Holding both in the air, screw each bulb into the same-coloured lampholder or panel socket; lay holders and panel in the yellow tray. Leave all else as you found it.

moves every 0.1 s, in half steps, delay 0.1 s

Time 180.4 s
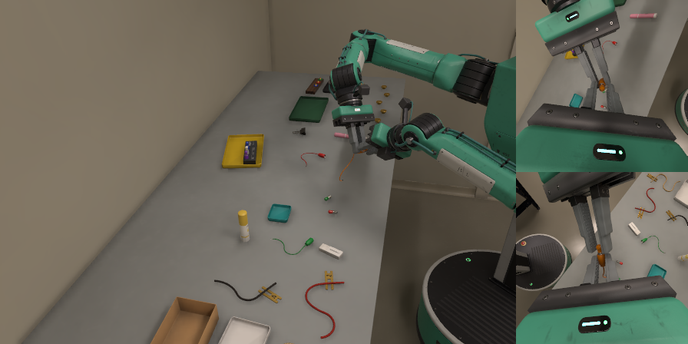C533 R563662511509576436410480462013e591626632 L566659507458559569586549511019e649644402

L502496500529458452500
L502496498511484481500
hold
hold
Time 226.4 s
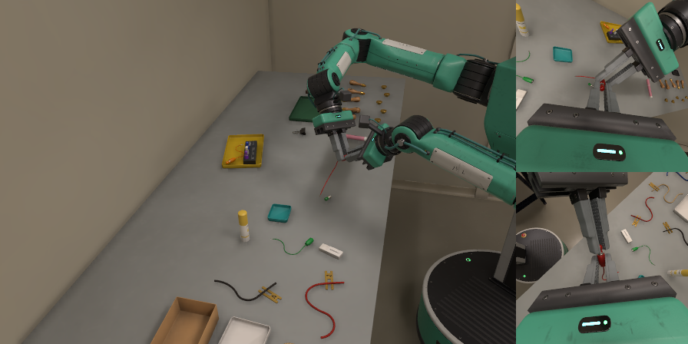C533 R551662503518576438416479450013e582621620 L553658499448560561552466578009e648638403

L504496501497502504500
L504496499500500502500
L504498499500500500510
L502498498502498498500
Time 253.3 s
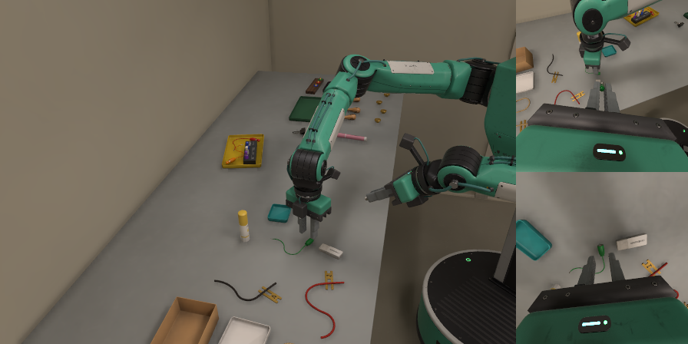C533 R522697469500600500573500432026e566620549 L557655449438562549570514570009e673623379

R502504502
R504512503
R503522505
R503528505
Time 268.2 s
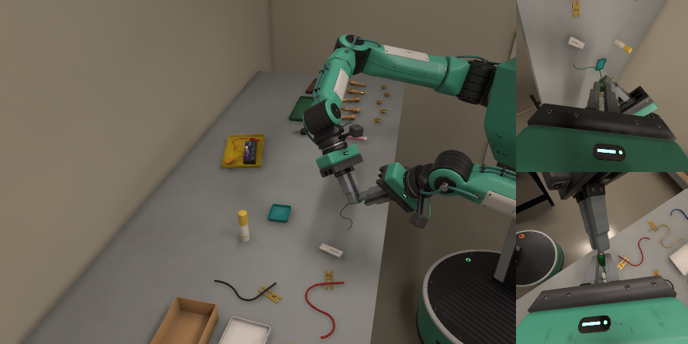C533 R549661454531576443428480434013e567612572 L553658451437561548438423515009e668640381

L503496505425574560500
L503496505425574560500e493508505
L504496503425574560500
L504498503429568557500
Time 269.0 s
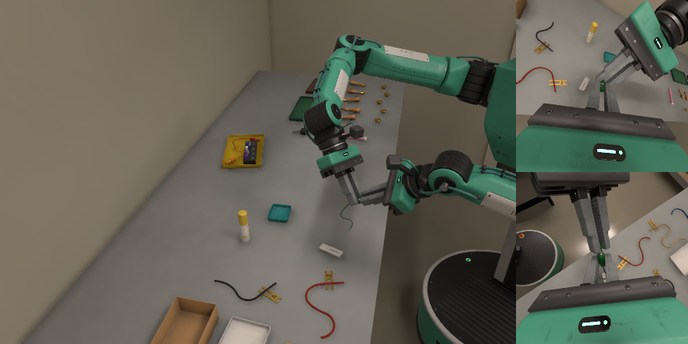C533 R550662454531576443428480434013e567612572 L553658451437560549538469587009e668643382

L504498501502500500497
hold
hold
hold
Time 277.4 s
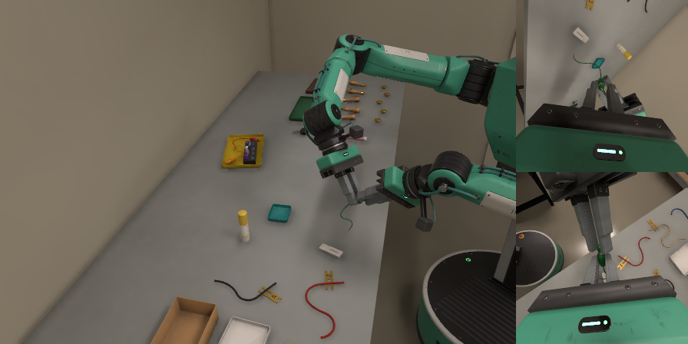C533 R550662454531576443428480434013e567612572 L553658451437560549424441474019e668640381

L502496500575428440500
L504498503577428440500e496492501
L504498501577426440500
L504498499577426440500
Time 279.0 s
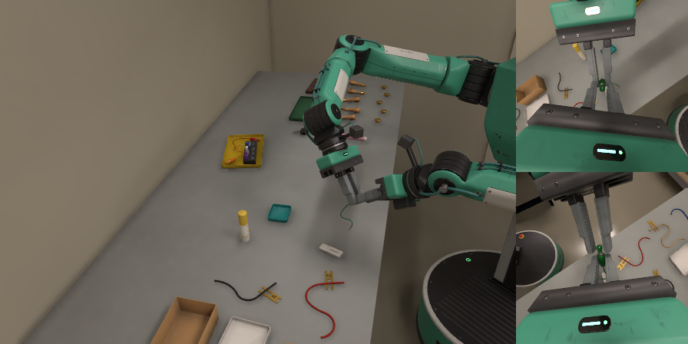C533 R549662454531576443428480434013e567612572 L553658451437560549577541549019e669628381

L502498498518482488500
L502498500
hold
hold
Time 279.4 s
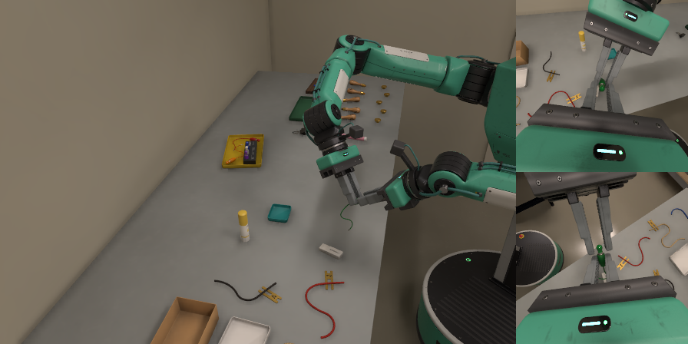C533 R550662454531576443428480434013e567612572 L553658451437560549565507575019e670627381

L504498501
L504498501498502500487
L504498501496504501500
L502498500480518515500e498502502
L502498500454544538500
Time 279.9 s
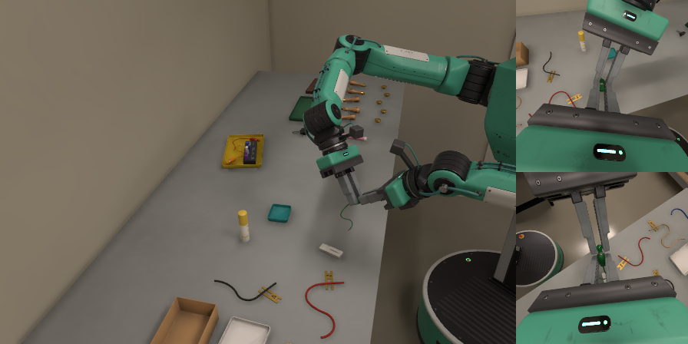C533 R550662454531576443428480434013e567612572 L553658451437560549566508575010e669627381

L502498500434564553497
L502498500427570558497e492526503
L502498500425572558500
L502498500425572558500
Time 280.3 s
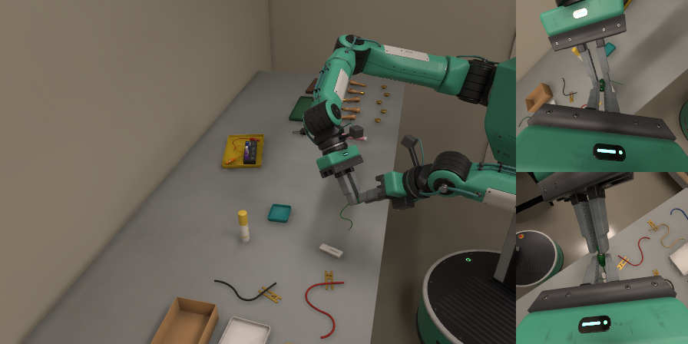C533 R549662454531576443428480434013e567612572 L553659451437560549577556530010e669630381

L502498500425570560500e493524503
L500496500427570560500
L502496500427570558500e498514502
L502496500425572560500
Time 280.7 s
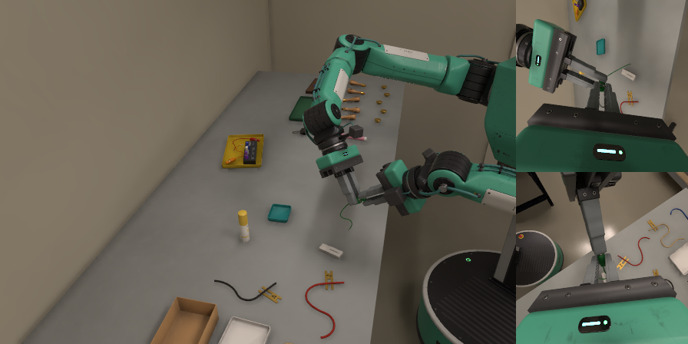C533 R549662454531576443428480434013e567612572 L553659452437560549550580466010e669634381

L500496500425570560500
L500496500427570558500e493514505
L500496500427570558500
L502496502427572558500
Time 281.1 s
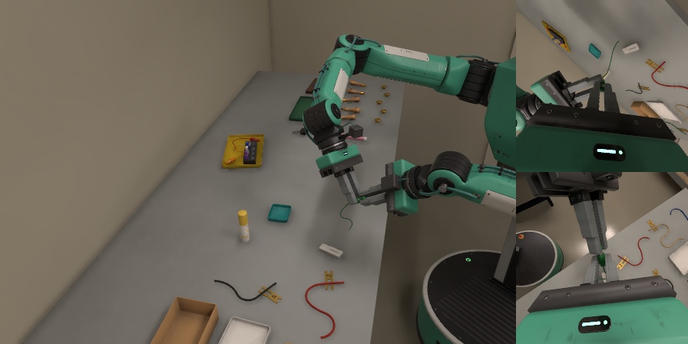C533 R549661454531576443428480434013e567612572 L553659451437561549479548415010e669636381

L502496502425572560500e493512505
L502494502427570560500
L502494502427572560500
L502496502427572560500e495506503
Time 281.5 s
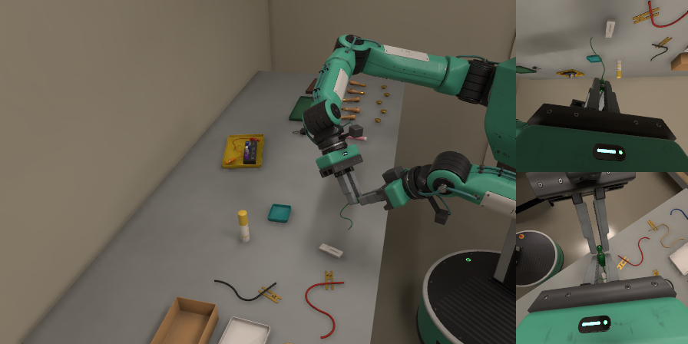C533 R549661454531576443428480434013e567612572 L553659451437561549430483431010e668639381

L502496502427570560500
L502496502427570560500
L502496502427570558500
L502496502427570558500
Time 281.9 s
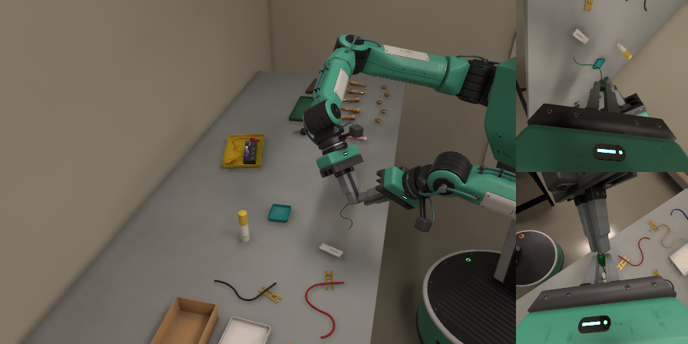C533 R550661454531576443428480434013e567612572 L553659451437560549429430495010e668640381

L502496502427572560500e495504503
L504496503425572560500
L504496503441556546500
L502496502470528524500
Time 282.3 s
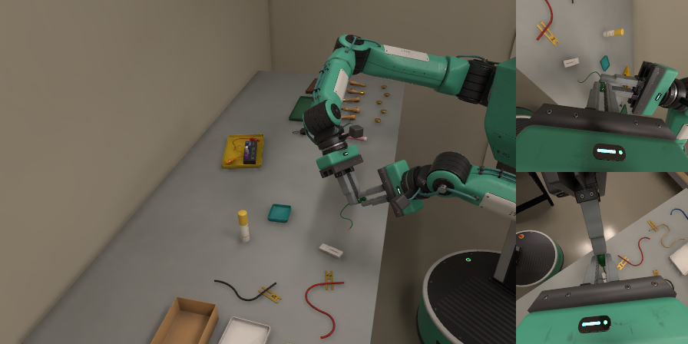C533 R549662454531576443428480434013e567612572 L553659451437560549470423556010e668641382

hold
hold
hold
L504496503500500500514
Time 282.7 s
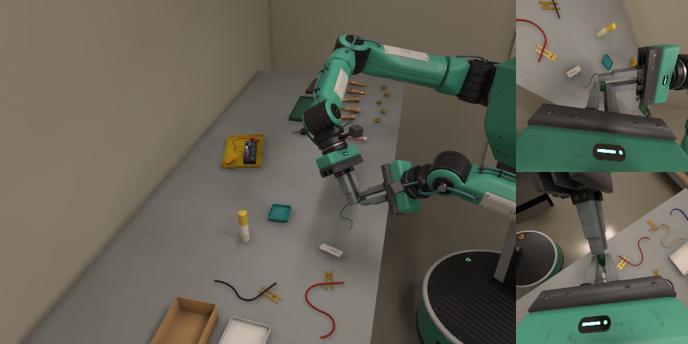C533 R549662454531576443428480434013e567612572 L553659451437561549493433574010e668641382

hold
hold
L502500498502500500500
hold
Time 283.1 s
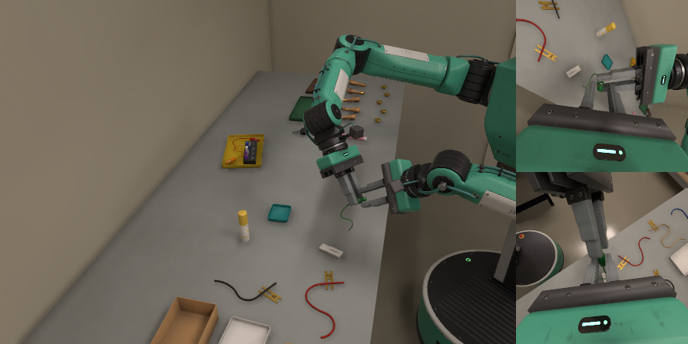C533 R550662454531576443428480434013e567612572 L553658452437561549493433574024e668641382

hold
hold
R495502509 L511492493
R484508524502502500500 L518484488
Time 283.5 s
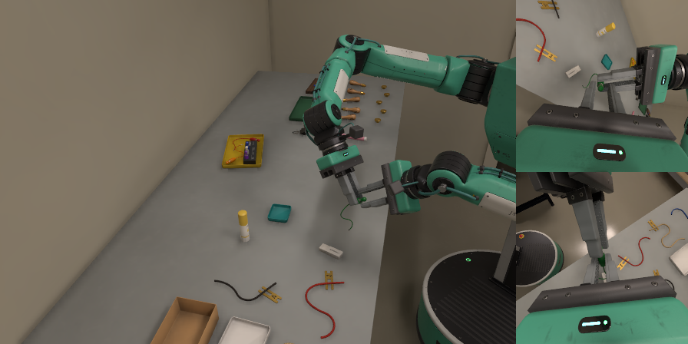C533 R550662454531576443428480434013e567612572 L553659452437560549493433574024e668642382

R470512552508504501500 L522478485
R456512579512506504500 L520480489
R447508604516510504500e508498554 L513486492
R445506613518512505500e514488557 L506494499
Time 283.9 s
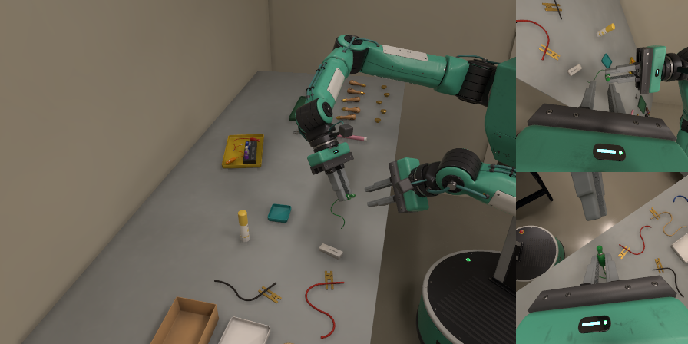C533 R543664464529579446426482435013e567613578 L556655449437560549493433574024e671641379

R443504617519512507500e514490555
R441504619519512507500e515494551
R443502619519512507500e514498546
R445502617519512507500e514500542
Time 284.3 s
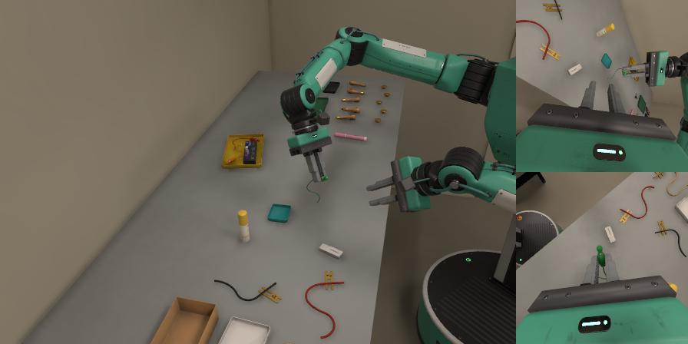C533 R531666489521586454421487440013e570611592 L557655449437560549493433574024e671640379

R443502617519512507500e514500540
R443502617517512507500e513500534
R443504619517514507500e514500532
R443504619519514509500e512506530
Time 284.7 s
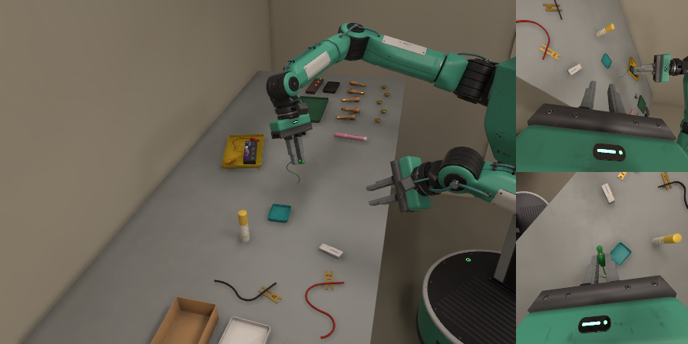C533 R520667510514592463417490445013e574611602 L557655449437560549493433574024e671640379

R443502615517514508500e506520527
R441500617517514508500
R441502619517514508500
R443500617517514508500
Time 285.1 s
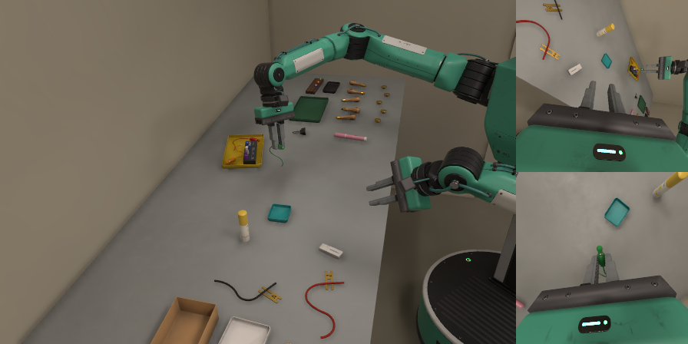C533 R505668539505596474412492453013e577614610 L557655449437560549493433574024e671640379

R443500617517514510500e503504508
R443502619517514510500e501512506
R443500617517514510500
R441502617517514510500
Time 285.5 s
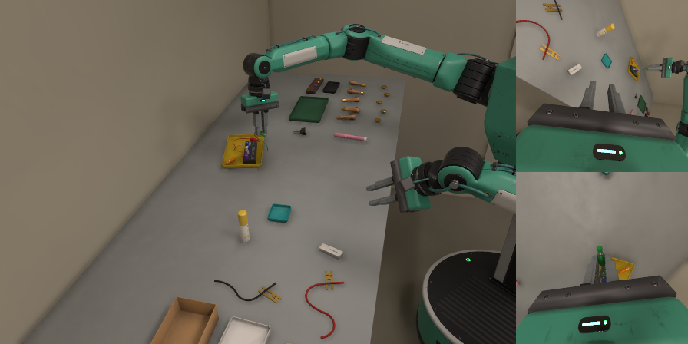C533 R493669564497599485408492462013e578616613 L557655449437560549493433574024e671640379

R441500617516512512500
R443502615514512512500
R449508602512512512500e483506475
R458516581511510510500e482506469
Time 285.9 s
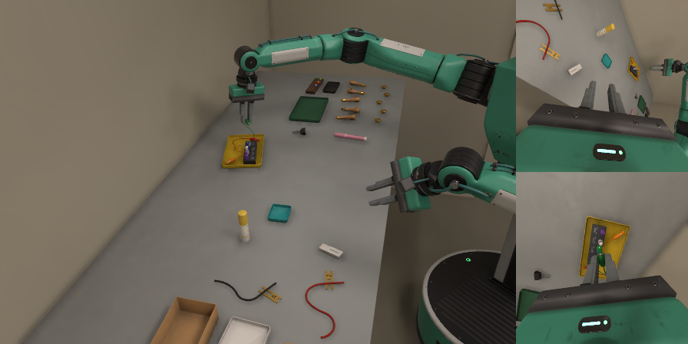C533 R482670586490599495406489469013e577619613 L556655449437560549493433574024e671640379

R472518553509506505500
R488518525506504503500
R497510504
R502502500
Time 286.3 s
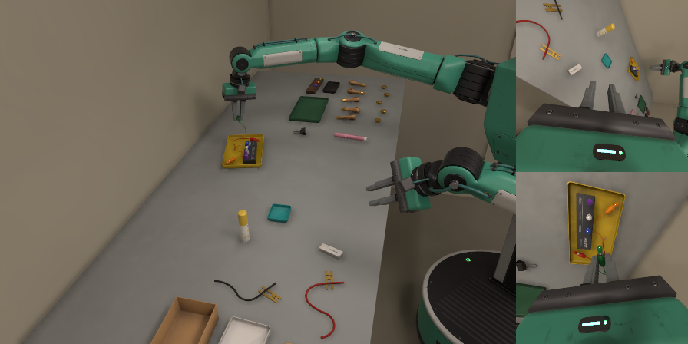C533 R474675602486599503404487474013e575620609 L556655449437560549493433574024e671641379

hold
hold
hold
hold
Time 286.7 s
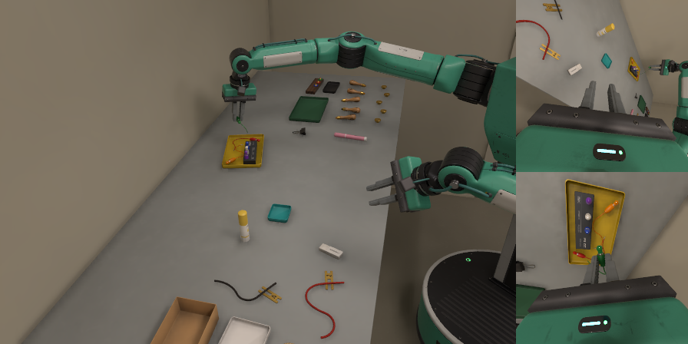C533 R474675602486599503404487474013e575621609 L557655449437560549493433574024e671641379

hold
R507496497
hold
hold
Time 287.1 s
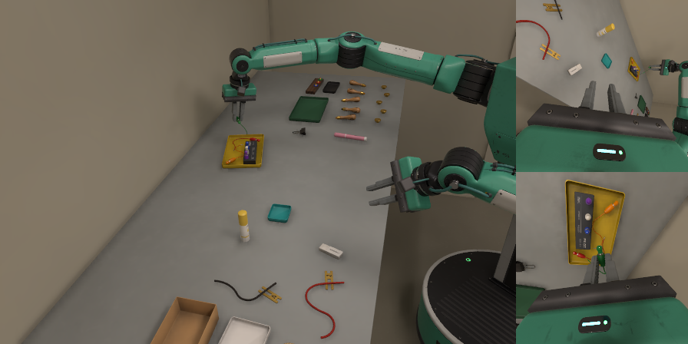C533 R474676602486599503404487474013e575621609 L557655449437560549493433574024e671641379

hold
hold
R499510496500500502500
R495528491499500504500
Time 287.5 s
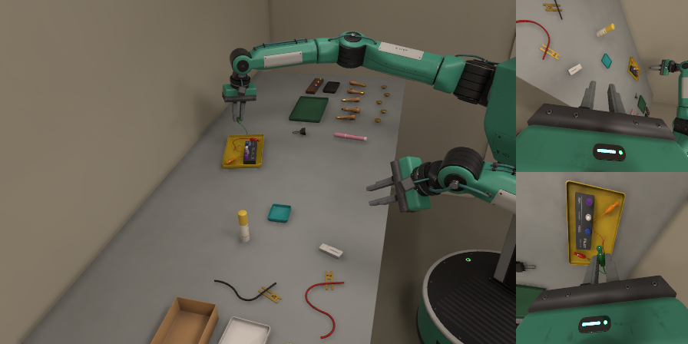C533 R474675601486599503404487474013e575621609 L557655449437560549493433574024e671641379

R488554484499500506500
R481574479501500508500
R479586477501500510500
R481586479501498510500
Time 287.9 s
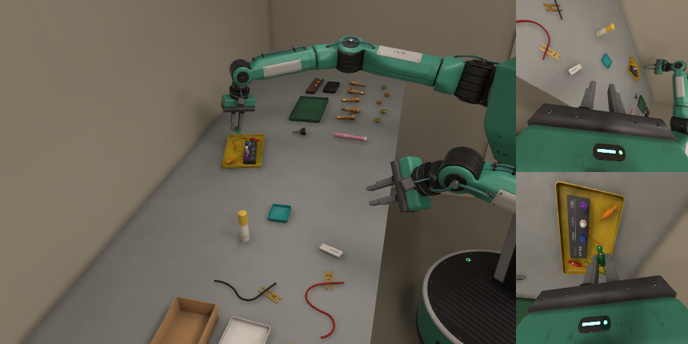C533 R471686599482598503405484474013e574625607 L557655449437560549493433574024e671641379

R490570486499498508500e487530480
R495550491499500506500
R501524494
R505510497
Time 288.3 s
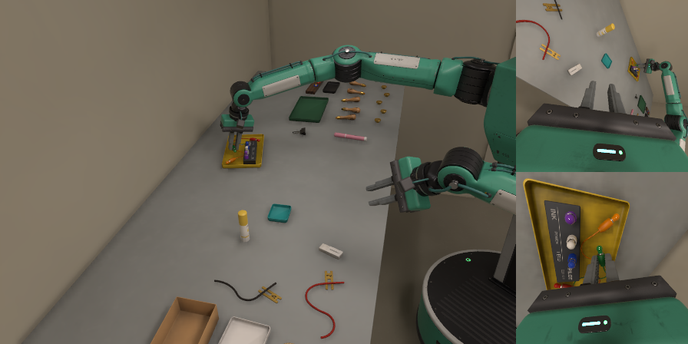C533 R467702596477597503406478474013e572631605 L556655449437560549493433574024e671641379

hold
R504498501
hold
hold
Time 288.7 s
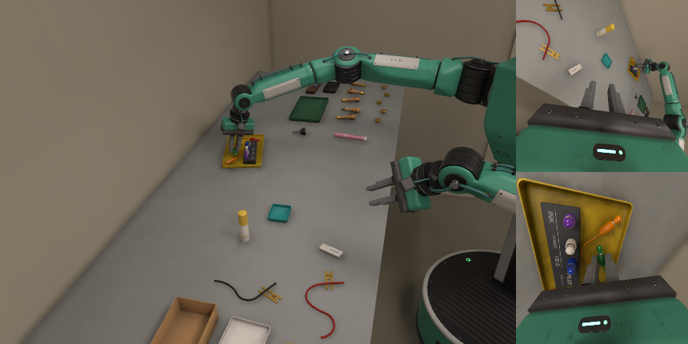C533 R467704595476597503406478474013e572632605 L557655449437560549493433574024e671641379

R502496498500500500510
R502496498500500500508
hold
hold
hold
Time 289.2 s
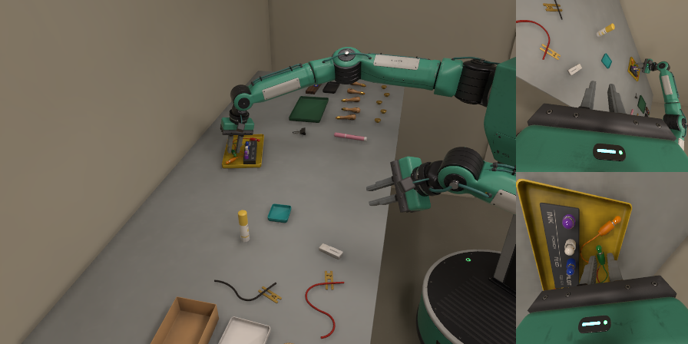C533 R467704595477597503406478474021e571632604 L556655449437560549493433574024e671641379

hold
hold
R504496501
R506490501
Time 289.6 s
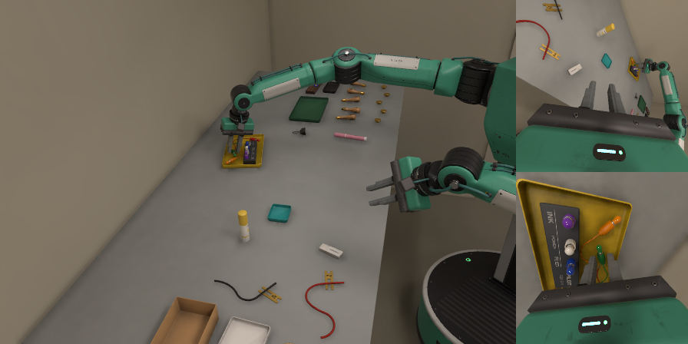C533 R467704595477597503406478474021e571632604 L557655449437560549493433574024e671641379

R508480499
R514462498
R521440497
R531424496
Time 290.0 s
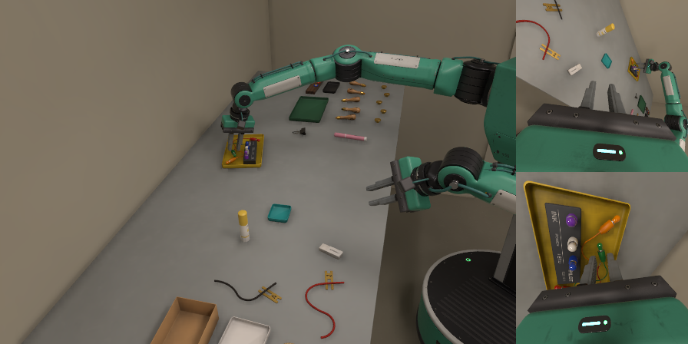C533 R468700595477597503406478474021e573630607 L556655449437560549493433574024e671641379

R541418494
R551424493
R556432492
R549446493
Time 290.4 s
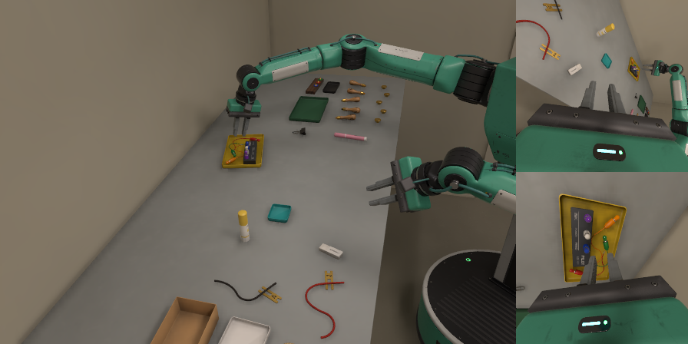C533 R476685594476597503406478474021e579624617 L557655449437560549493433574024e671641379

R535464495
R521482497
R510492497
hold
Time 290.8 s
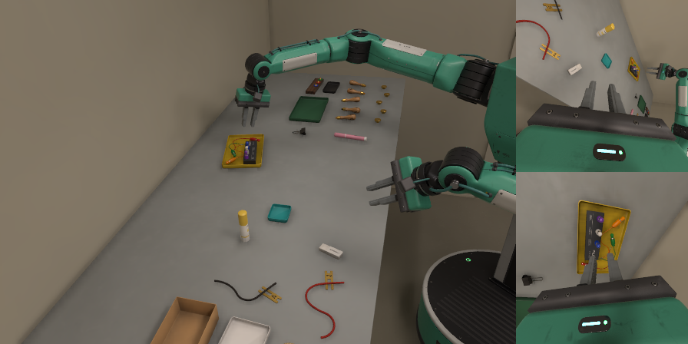C533 R483677593476597503406478474021e584623624 L557655449437560549493433574024e671641379

hold
hold
hold
hold
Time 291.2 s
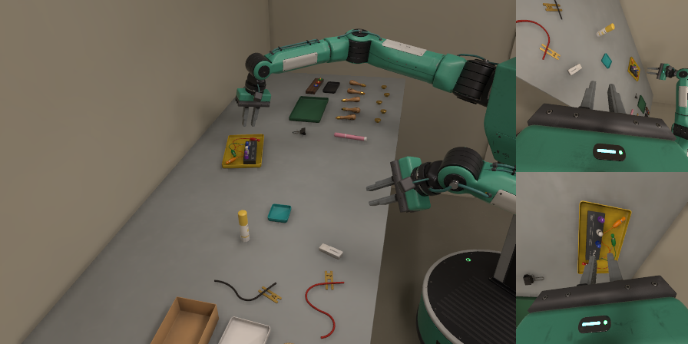C533 R483677593477597503406478474021e584623624 L556655449437560549493433574024e671641379

hold
hold
hold
hold
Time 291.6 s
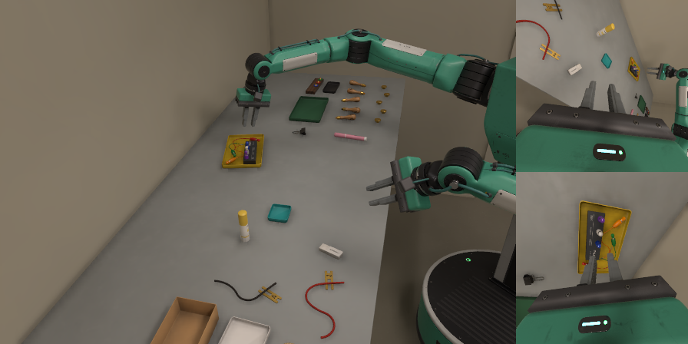C533 R483677593477597503406478474021e584623624 L556655449437560549493433574024e671641379

done
